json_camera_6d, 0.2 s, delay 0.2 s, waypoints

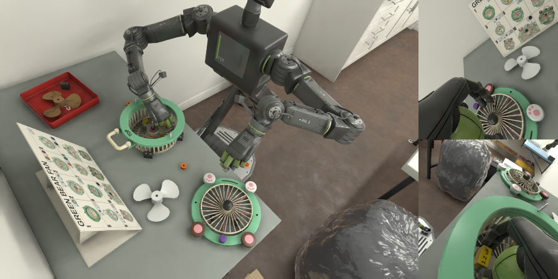R -193 -73 1198, 0 51 86, 68 63 -37, 32, tips 14 22 124, 24 69 126, 6 69 126, -10 43 56, -22 42 51. L 77 71 923, -12 60 79, 68 -53 51, 52, tips 15 -13 124, 24 -80 125, 6 -80 125, -10 -41 66, -22 -39 60. Base. Camera 962, 12 -60 -79
{"right": {"position": [-0.193, -0.073, 1.198], "rotation": [0.730, -0.587, 0.350, 0.683, 0.630, -0.370], "gripper": 0.032, "thumb": [0.014, 0.022, 0.124], "index": [0.024, 0.069, 0.126], "middle": [0.006, 0.069, 0.126], "ring": [-0.010, 0.043, 0.056], "little": [-0.022, 0.042, 0.051]}, "left": {"position": [0.077, 0.071, 0.923], "rotation": [-0.723, -0.599, 0.344, 0.680, -0.529, 0.509], "gripper": 0.052, "thumb": [0.015, -0.013, 0.124], "index": [0.024, -0.080, 0.125], "middle": [0.006, -0.080, 0.125], "ring": [-0.010, -0.041, 0.066], "little": [-0.022, -0.039, 0.060]}, "base": [0.000, 0.000, 0.000]}

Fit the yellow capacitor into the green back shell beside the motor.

{"right": {"position": [-0.192, -0.074, 1.195], "rotation": [0.730, -0.587, 0.350, 0.684, 0.630, -0.369], "gripper": 0.043, "thumb": [0.014, 0.015, 0.124], "index": [0.023, 0.077, 0.126], "middle": [0.007, 0.077, 0.126], "ring": [-0.010, 0.043, 0.057], "little": [-0.021, 0.041, 0.052]}, "left": {"position": [0.077, 0.071, 0.924], "rotation": [-0.723, -0.598, 0.345, 0.680, -0.529, 0.508], "gripper": 0.052, "thumb": [0.015, -0.013, 0.124], "index": [0.024, -0.080, 0.125], "middle": [0.006, -0.080, 0.126], "ring": [-0.010, -0.041, 0.066], "little": [-0.021, -0.039, 0.060]}, "base": [0.000, 0.000, 0.000]}
